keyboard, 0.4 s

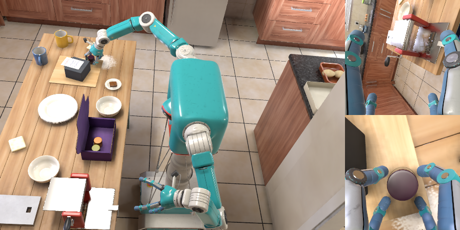R -364 1384 1595, -39 91 12, 83 29 48, 58, tips 0 -36 123, 36 0 124, 0 36 123, -36 0 123. L 24 1124 548, -84 47 26, 44 33 84, 126, tips 0 73 123, 73 0 123, 0 -73 123, -73 0 123. Base. Camera 2329, 8 76 64, 99 -11 0

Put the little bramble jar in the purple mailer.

R> a6 f13 w2
